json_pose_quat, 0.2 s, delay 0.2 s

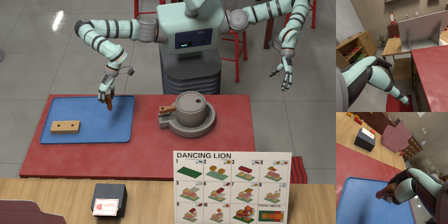R 494 -444 183, 1 -2 -100, 66 -76 2, 21, tips 13 22 104, 18 55 105, 4 56 105. L 527 304 174, 13 -50 -86, -97 -25 0, 81, tips 13 11 103, 18 -88 105, 3 -90 105. Base. Camera 1769 -293 1383, -69 6 -72, 14 99 -6
{"right": {"position": [0.494, -0.444, 0.183], "rotation": [0.009, 0.937, 0.350, 0.000], "gripper": 0.021, "thumb": [0.013, 0.022, 0.104], "index": [0.018, 0.055, 0.105], "middle": [0.004, 0.056, 0.105]}, "left": {"position": [0.527, 0.304, 0.174], "rotation": [0.162, 0.762, -0.590, 0.210], "gripper": 0.081, "thumb": [0.013, 0.011, 0.103], "index": [0.018, -0.088, 0.105], "middle": [0.003, -0.090, 0.105]}, "base": [0.000, 0.000, 0.000]}

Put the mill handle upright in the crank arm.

{"right": {"position": [0.507, -0.347, 0.198], "rotation": [0.006, 0.928, 0.372, 0.000], "gripper": 0.006, "thumb": [0.014, 0.029, 0.103], "index": [0.017, 0.050, 0.105], "middle": [0.004, 0.054, 0.104]}, "left": {"position": [0.527, 0.305, 0.174], "rotation": [0.163, 0.762, -0.590, 0.211], "thumb": [0.013, 0.010, 0.103], "index": [0.018, -0.089, 0.105], "middle": [0.003, -0.089, 0.105]}}
